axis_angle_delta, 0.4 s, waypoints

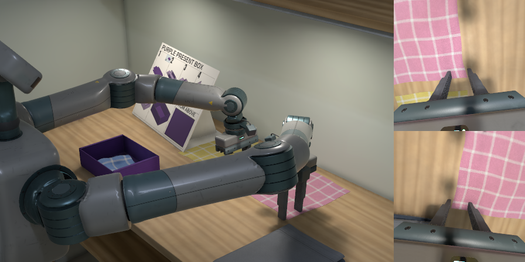R 735 -224 814, 3 9 -100, 100 0 3, 52. L 739 -8 814, 3 -9 -100, -100 0 -3, 49. Base. Camera -381 -1306 1754, 54 73 -41, 79 -61 -3

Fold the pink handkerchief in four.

right position: 0.0 0.0 -0.1; rotation: 0.75 0.65 -0.14 0.1; gripper: 4.3
left position: 0.0 0.0 0.0; rotation: -0.70 0.72 0.03 0.5; gripper: 4.3
base: 0.0 0.0 0.0
